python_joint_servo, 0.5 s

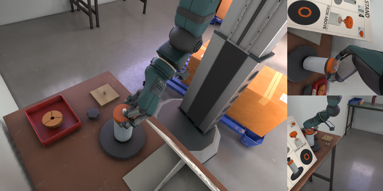R joints -13 67 109 -49 -53, 603 107 940, 51 -37 -78, 61 79 2, 34, tips 15 12 124, 15 78 125, 6 45 63. Torso joints 881. Camera 749 328 1329, -43 -49 -76, -83 55 12
arm.servo_j([-0.226, 1.176, 1.902, -0.853, -0.920])
arm.gripper.move(0.034)
arm.move_thumb(0.015, 0.012, 0.124)
arm.move_index(0.015, 0.078, 0.125)
arm.move_middle(0.006, 0.045, 0.063)
torso.move(0.881)

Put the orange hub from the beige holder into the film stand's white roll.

arm.servo_j([-0.227, 1.192, 1.892, -0.860, -0.919])
arm.gripper.move(0.019)
arm.move_thumb(0.016, 0.034, 0.121)
arm.move_index(0.017, 0.058, 0.122)
